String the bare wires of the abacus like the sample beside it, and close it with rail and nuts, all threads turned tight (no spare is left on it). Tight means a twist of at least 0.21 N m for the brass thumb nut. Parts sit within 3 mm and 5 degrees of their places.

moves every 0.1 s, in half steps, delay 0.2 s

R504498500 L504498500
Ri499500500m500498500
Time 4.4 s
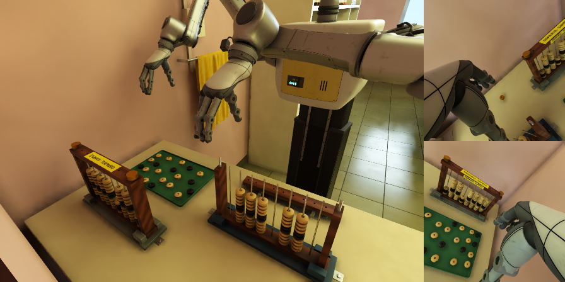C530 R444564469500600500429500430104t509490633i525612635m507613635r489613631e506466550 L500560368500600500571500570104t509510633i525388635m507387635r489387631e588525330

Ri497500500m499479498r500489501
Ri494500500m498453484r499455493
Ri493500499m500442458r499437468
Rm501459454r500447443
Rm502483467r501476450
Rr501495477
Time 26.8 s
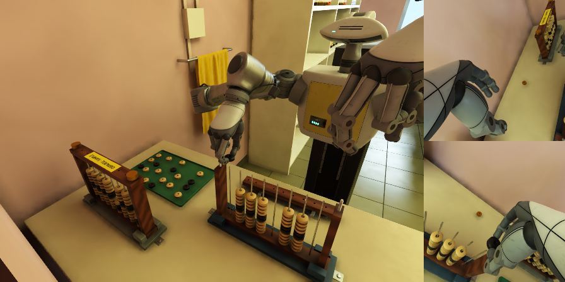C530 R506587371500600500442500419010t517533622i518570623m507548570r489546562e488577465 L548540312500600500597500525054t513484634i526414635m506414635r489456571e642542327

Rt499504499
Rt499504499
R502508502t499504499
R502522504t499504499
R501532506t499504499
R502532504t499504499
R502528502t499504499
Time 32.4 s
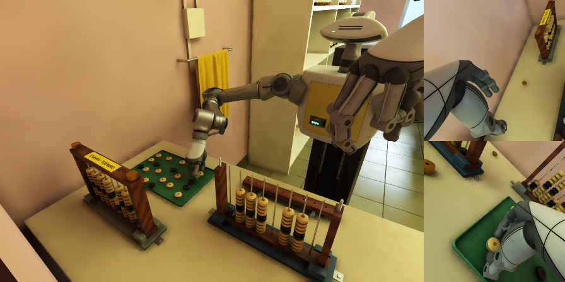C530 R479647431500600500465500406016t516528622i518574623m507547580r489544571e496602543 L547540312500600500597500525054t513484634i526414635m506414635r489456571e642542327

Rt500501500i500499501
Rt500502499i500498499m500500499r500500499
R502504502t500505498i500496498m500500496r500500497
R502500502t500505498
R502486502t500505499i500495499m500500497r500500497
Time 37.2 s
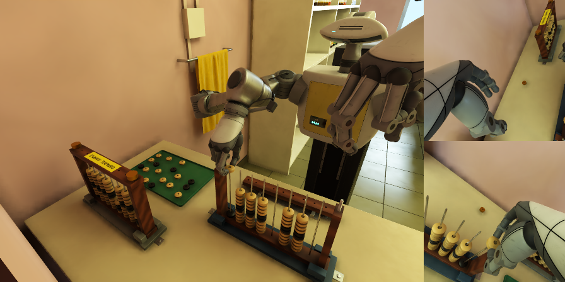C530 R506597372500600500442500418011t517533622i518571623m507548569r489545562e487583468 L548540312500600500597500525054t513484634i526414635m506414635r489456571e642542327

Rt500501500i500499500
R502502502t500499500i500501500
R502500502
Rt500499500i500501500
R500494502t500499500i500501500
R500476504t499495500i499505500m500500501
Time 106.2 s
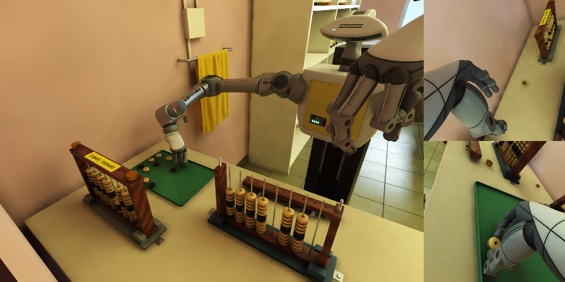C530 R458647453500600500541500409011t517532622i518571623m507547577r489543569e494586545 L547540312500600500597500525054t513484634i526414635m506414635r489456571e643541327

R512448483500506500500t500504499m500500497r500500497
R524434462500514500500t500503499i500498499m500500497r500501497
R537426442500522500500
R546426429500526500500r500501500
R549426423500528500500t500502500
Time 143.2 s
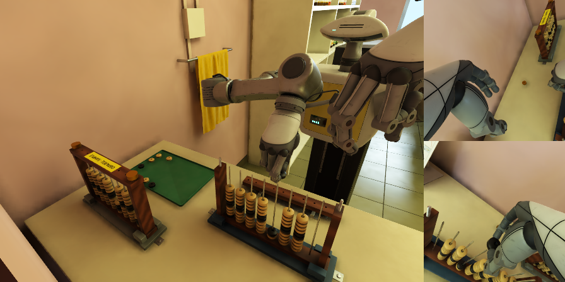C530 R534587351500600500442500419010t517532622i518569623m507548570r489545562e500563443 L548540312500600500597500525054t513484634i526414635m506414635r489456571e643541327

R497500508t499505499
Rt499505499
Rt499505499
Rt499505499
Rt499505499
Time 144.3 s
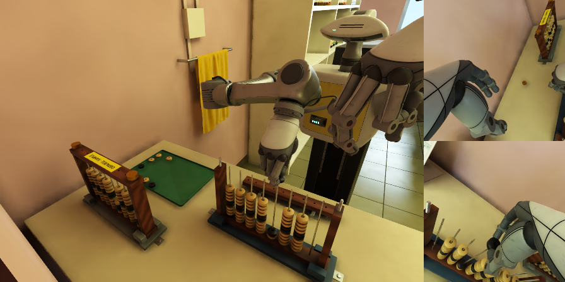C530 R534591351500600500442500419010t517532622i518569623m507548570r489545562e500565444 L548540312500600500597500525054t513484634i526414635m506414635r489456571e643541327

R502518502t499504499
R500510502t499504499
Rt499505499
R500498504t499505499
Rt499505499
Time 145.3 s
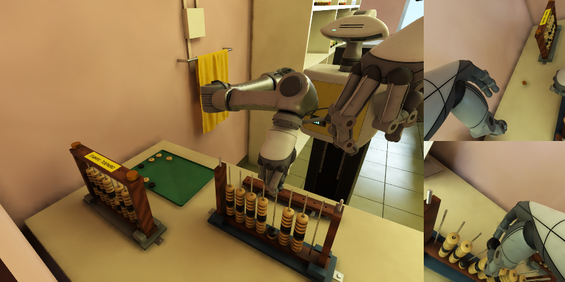C530 R534597351500600500442500419012t516531622i518569623m507548570r489545562e499568444 L548540312500600500597500525054t513484634i526414635m506414635r489456571e643541327

R502500504t500499500i500501500
R502488504t499495500i499505500m500500501
R500466504t499494500i499506500m500499505r500499504
R495452524500496500500i499505500m500499507r500499506
R492454555500492500500m500500507r500499506
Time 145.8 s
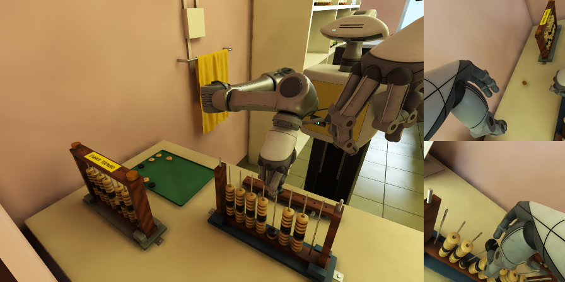C530 R534596351500600500442500419017t516528622i518573623m507548570r489545562e499567444 L548540312500600500597500525054t513484634i526414635m506414635r489456571e643541327

R483470585500490500500i500501500m500500505r500499505
R473488602500488500500m500500503
R460508606500486500500m500500502
R451520601502484500500r500500501
R441528594502484498500e461524618
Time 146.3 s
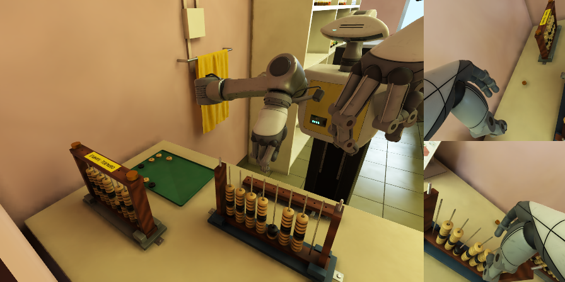C530 R529588368500600499448499414022t515524622i517577623m507547579r489543570e490566462 L548540312500600500597500525054t513484634i526414635m506414635r489456571e643541327

R434532587502484498500
R431534583502486498500
R429536581502486500500
R427536578500486500500
R427538577500486500500
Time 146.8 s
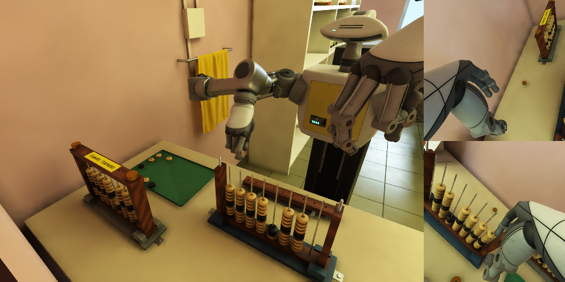C530 R515595389500600500459500409022t515524622i517577623m507547580r489543571e483571487 L548540312500600500597500525054t513484634i526414635m506414635r489456571e643541327

R425538574500486500500
R425538574502486500500
R425538574502486500500
R428538573500486500500
R428538573500486500500
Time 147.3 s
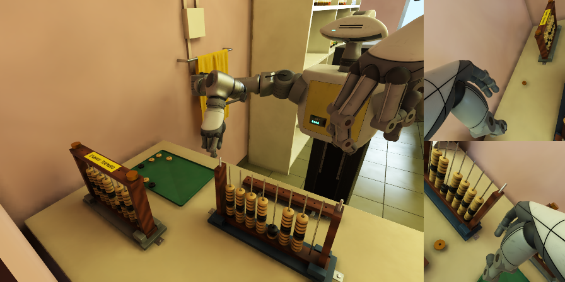C530 R496605408500600500472500404022t515524622i517577623m507547580r489543571e484575518 L547540312500600500597500525054t513484634i526414635m506414635r489456571e643541327

R427538575500486500500e528480574
R427538575500486500500e527480563
R428538573500486500500e525480551
R426538572500486500500e521488543
R426538572500486500500e517490530
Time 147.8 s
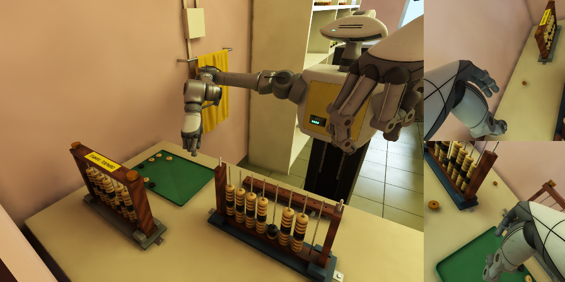C530 R475617429500600500485500401022t515524622i517577623m507547580r489543571e492570542 L547540312500600500597500525054t513484634i526414635m506414635r489456571e643541327

R427536575502486502500e513498524
R428536573502486502500e508506515
R428536573502486502500
R428538573500486500500
R434542567500486500500
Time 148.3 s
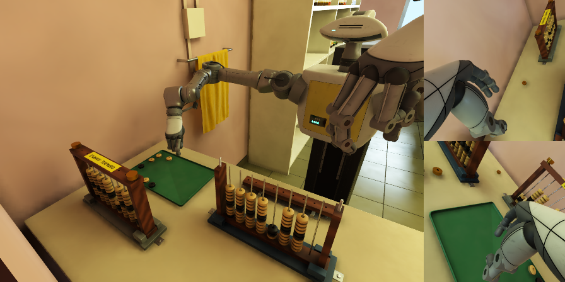C530 R457626446500600500497500400022t515524622i517577623m507547580r489543571e496568549 L547540312500600500597500525054t513484634i526414635m506414635r489456571e643541327

R443548558502488500500
R461550540502492502500
R484546520
R497532506
hold
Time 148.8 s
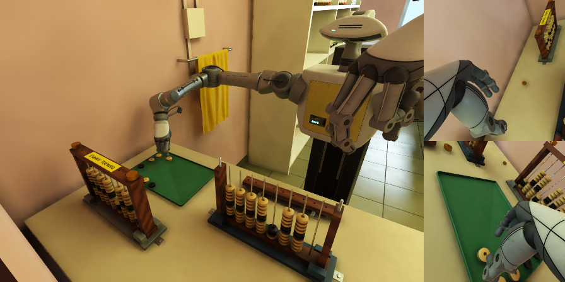C530 R441638461501600499507499400022t515524622i517577623m507547580r489543571e496574549 L547540313500600500597500525054t513484634i526414635m506414635r489456571e643541327

hold
hold
hold
hold
R506496499
hold
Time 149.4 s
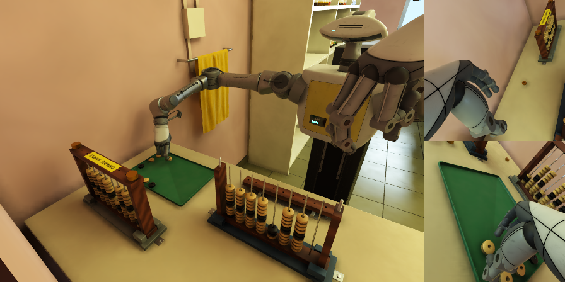C530 R440642462500600500508500400022t515524622i517577623m507547580r489543571e496577549 L547540313500600500597500525054t513484634i526414635m506414635r489456571e643541327

R504498498
hold
hold
R504516502t500501500i500498500
R504530504t501505500i501495500
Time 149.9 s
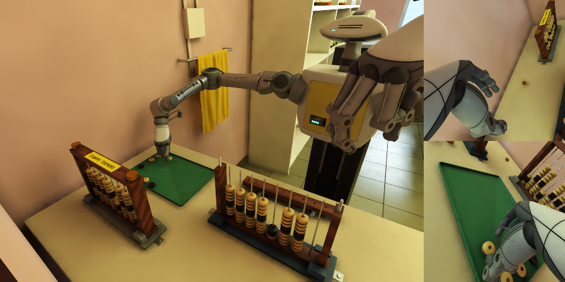C530 R441642462500600500508500400022t515524622i517577623m507547580r489543571e496576549 L547540313500600500597500525054t513484634i526414635m506414635r489456571e643541327

R504526504
R502508502t501504500i501495500
Rt501504500i500496500
Rt501504501i500496501
Rt500501501i500499501
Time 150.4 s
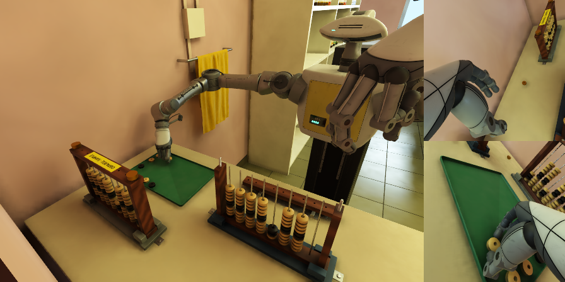C530 R441647462500600499508499400015t516529622i518572623m507547580r489543571e496578549 L547540313500600500597500525054t513484634i526414635m506414635r489456571e643541327

Rt500501499i500498499
Rt500504498i500496498m500500496r500500497
R502498502t500504498
R502484502t500505499i501496499r500500497
R506468497t500504499m500500497r500500497
R522452480500504500500m500500497r500500497
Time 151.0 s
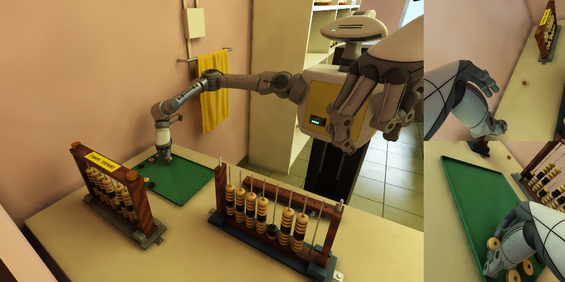C530 R441647462500600500508500400012t516530622i518570623m507547577r489543569e496579549 L547540312500600500597500525054t513484634i526414635m506414635r489456571e643541327

R543444460500508500500t500504499m500500497r500500497e498468498
R563444443500510500500t500504499m500500497r500501497
R576446430500514500500
R581452424500514500500t500504499m500501497r500501498
R581450424500514500500
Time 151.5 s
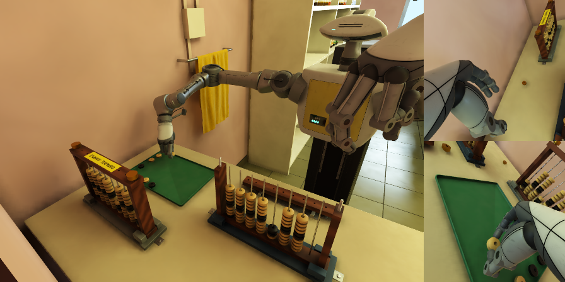C530 R450635453500600500502500400012t516531621i518570623m507547572r489544564e496571550 L547540312500600500597500525054t513484634i526414635m506414635r489456571e643541327

R581450424498514500500t500504500r500501499
R581452424498516500500
R581452424498516500500
R581452424500516500500
R581450424500514498500
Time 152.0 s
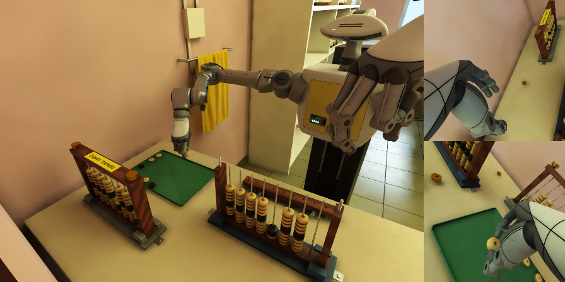C530 R470623434500600500488500401012t516531622i518570623m507548570r489545562e493571543 L547540313501600500597500525054t513484634i526414635m506414635r489456571e643541327

R581452424498514498500
R581452424498514500500e469514416
R581452426500516500500
R581450426500516500500
R581450424498514500500
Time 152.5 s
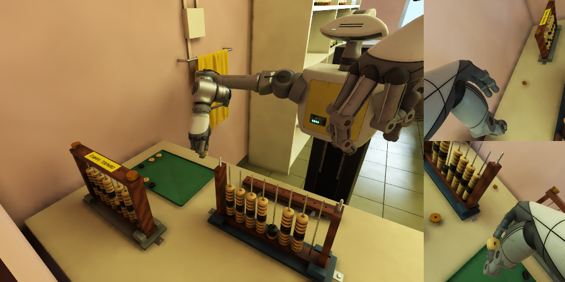C530 R488612416500600500477500403012t516531622i518570623m507548570r489545562e487575529 L547540312500600500597500525054t513484634i526414635m506414635r489456571e643541327

R579452424498514500500
R579452424500514500500
R579454422500514500500
R575456420500514500500
R572458415500516500500
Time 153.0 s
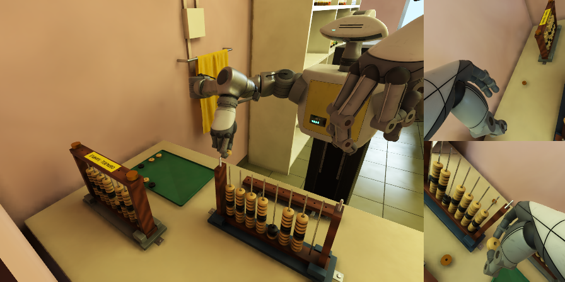C530 R508600397500600500464500407012t516531622i518570623m507548570r489545562e482574499 L547540312500600500597500525054t513484634i526414635m506414635r489456571e643541327

R568462411500516500500
R563468406498514500500
R555472401498514502500e547472382
R545478402498514502500e552472393
R536484407498514500500
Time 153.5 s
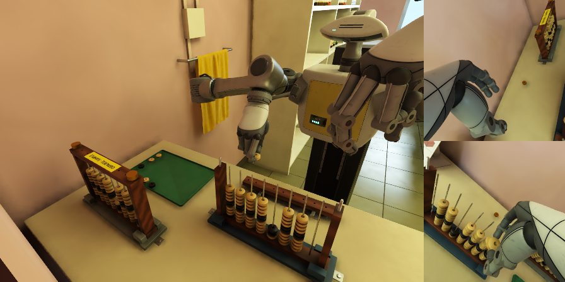C530 R526590374501600501451501413012t516531622i518570623m507548570r489545562e488567465 L548540312500600500597500525054t513484634i526414635m506414635r489456571e643541327

R524492426498510500500
R512496449498508500500
R503498476
hold
hold
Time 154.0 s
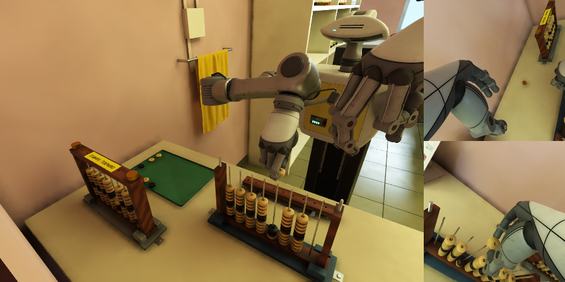C530 R534587352500600501442501418012t516531622i518570623m507548570r489545562e500562444 L548540312500600500597500525054t513484634i526414635m506414635r489456571e643541327

hold
hold
hold
R498500504
R497500506t500505498
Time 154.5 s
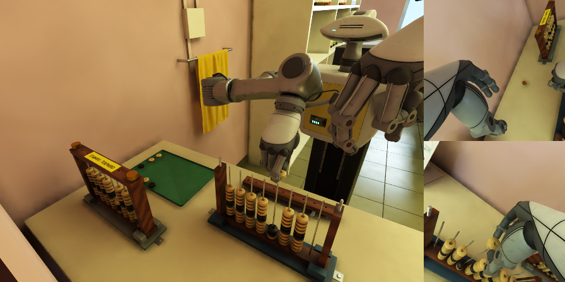C530 R534587351500600500442500419012t516531622i518570623m507548570r489545562e500562443 L548540312500600500597500525054t513484634i526414635m506414635r489456571e643541327

hold
hold
hold
R500514502
R500528502
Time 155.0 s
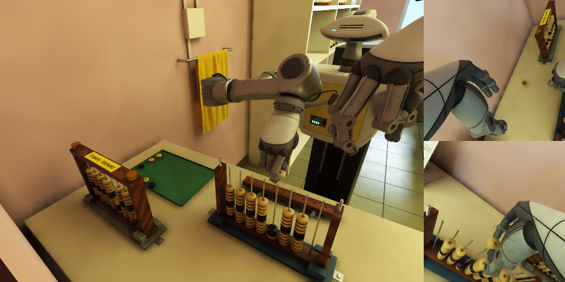C530 R534587352500600500442500419012t517531622i518570623m507548570r489545562e500562444 L548540312500600500597500525054t513484634i526414635m506414635r489456571e643541327

R500534502
R500530504
R500526504
R500522504
R500514502
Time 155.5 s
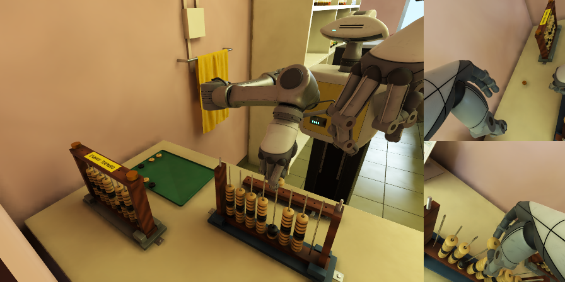C530 R534593351500600500442500418012t517531622i518570623m507548570r489545562e499566444 L548540312500600500597500525054t513484634i526414635m506414635r489456571e643541327

hold
hold
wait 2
R500498504t500503499i500496499
R500500504t500501500i500499500
Rt500499500i500501500
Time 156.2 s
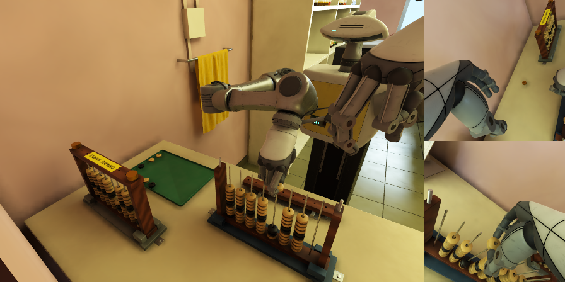C530 R534597351500600500442500419012t517531622i518570623m507548570r489545562e499569444 L548540312500600500597500525054t513484634i526414635m506414635r489456571e643541327

hold
R502500502t500499500i500501500
R502496502t500499500i500501500
R500476504t500497500i500503500
R493456507500502500500t499495500i499505500m500499503r500499503
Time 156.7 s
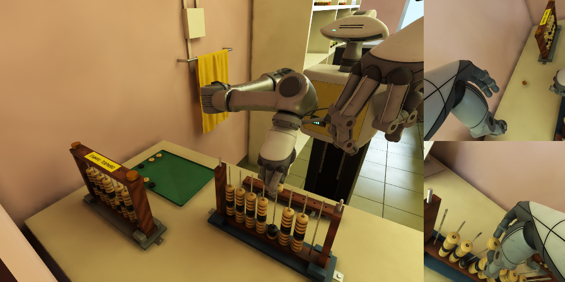C530 R534597351500600500442500419014t516530622i518572623m507548570r489545562e499569444 L548540312500600500597500525054t513484634i526414635m506414635r489456571e643541327

R469448525500510500500m500499506r500499505
R443454542500518500500m500500507r500499506e478470540
R419466556500522500500m500500506r500499505
R409480562500524500500m500500505r500499504
R406490566500526500500
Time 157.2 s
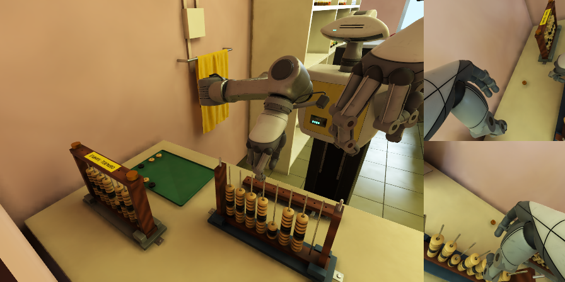C530 R526587357500600500435500424021t515525622i517577623m507547576r489544568e497563448 L548540312500600500597500525054t513484634i526414635m506414635r489456571e643541327

R406492566500528500500
R408498564502528500500r500500501
R406506564502528502500
R407516562502528502500e479508560
R409524562500530500500e481510562
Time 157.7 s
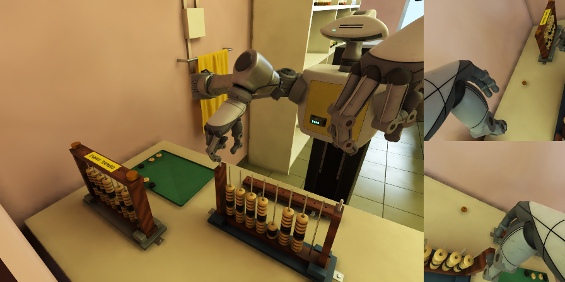C530 R502586373501600500419500441022t515525622i517577623m507547580r489543571e489563465 L548540312500600500597500525054t513484634i526414635m506414635r489456571e643541327

R411530563500530500500
R413536561500528502500
R415544559502528502500
R417550557502528500500
R419554556500528500500
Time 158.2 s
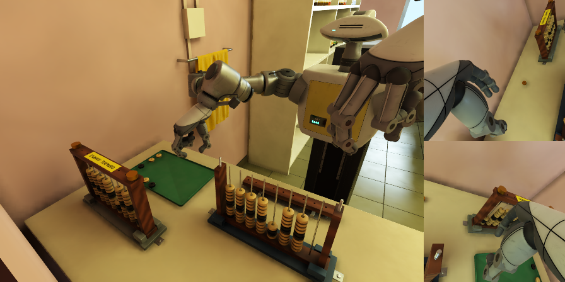C530 R476595390500600500406500466022t515525622i517577623m507547580r489543571e483568484 L547540312500600500597500525054t513484634i526414635m506414635r489456571e643541327

R422558554500526502500
R422560554500526502500e496528538
R424560554500528502500e497522532
R424558554500528500500
R424558552500526500500
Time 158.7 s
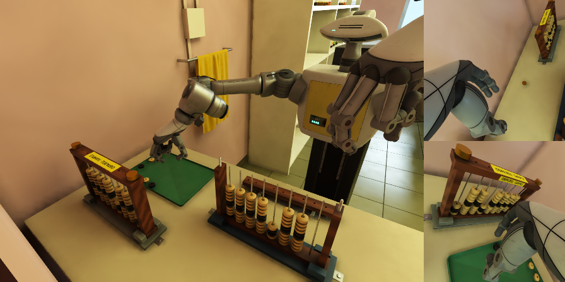C530 R457609402500600500401500487022t515525622i517577623m507547580r489543571e482574493 L547540312500600500597500525054t513484634i526414635m506414635r489456571e643541327

R422560554500526502500
R424560554500528502500
R424560554500528502500
R426560550500526502500e502526502
R435564545502522502500e502528496
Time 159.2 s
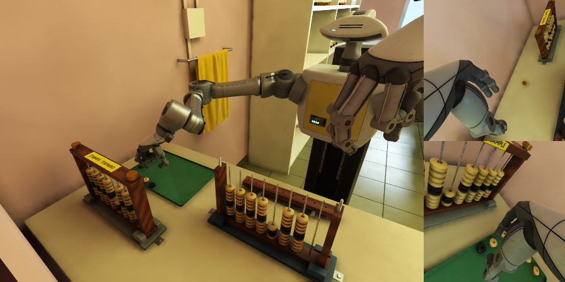C530 R437624416501600500401501511022t515525622i517577623m507547580r489543571e482580501 L547540312500600500597500525054t513484634i526414635m506414635r489456571e643541327

R448564537500518502500e503528494
R472558519500512502500
R491544507
R502522500
R504506500
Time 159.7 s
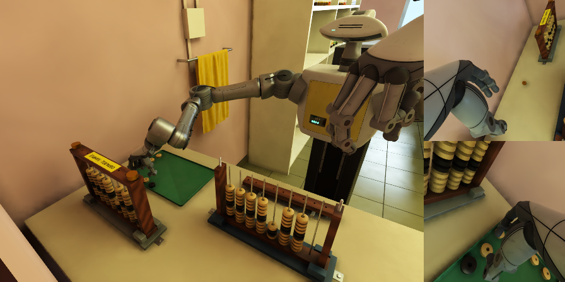C530 R423641424500600500404500527022t515525622i517577623m507547580r489543571e483588501 L547540312500600500597500525054t513484634i526414635m506414635r489456571e643541327

hold
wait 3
R504496498
R504496496
hold
hold
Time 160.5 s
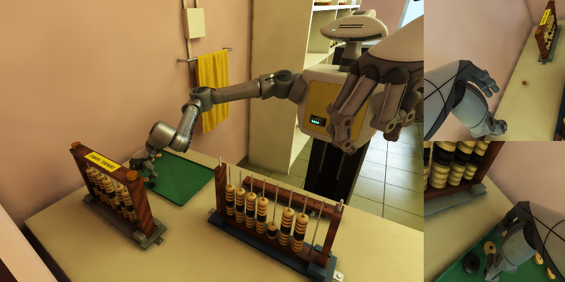C530 R423642424500600500404500527022t515525622i517577623m507547580r489543571e483589501 L547540312500600500597500525054t513484634i526414635m506414635r489456571e643541327

hold
R502516504t500503500i500497500
R501532508t501504500i501495500
R501528506t501504500
Rt501504500i501495500
Rt500504501i500496501
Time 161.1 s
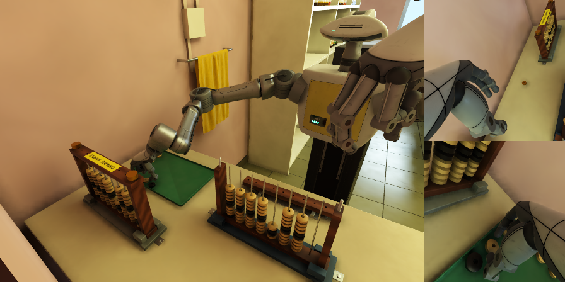C530 R423647425500600500404500527017t516527622i518573623m507547580r489543571e483591501 L547540312500600500597500525054t513484634i526414635m506414635r489456571e643541327

Rt501504501i500496501
Rt501504500i500496500
R502502502t500502499i500498499
Rt500504498i501495498m500500497r500500497
R502500502t500504498
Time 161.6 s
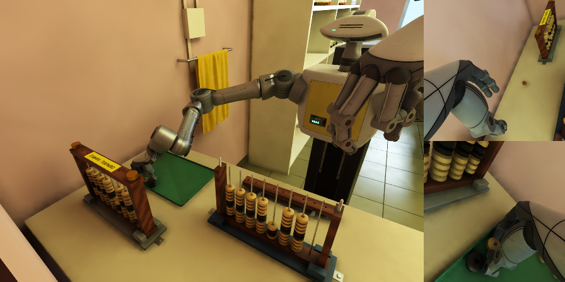C530 R423647425500600500404500527011t516531623i518570624m507547580r489543571e483591501 L547540312500600500597500525054t513484634i526414635m506414635r489456571e643541327

R504486500t500505499m500500496r500500497
R506470499500498500500t500504499m500500497r500500497
R521450488500494500500m500500497r500500497
R543436475500488500500t500504499m500500497r500500497
R565430459500482500500t500504499m500500497r500500497e495468487
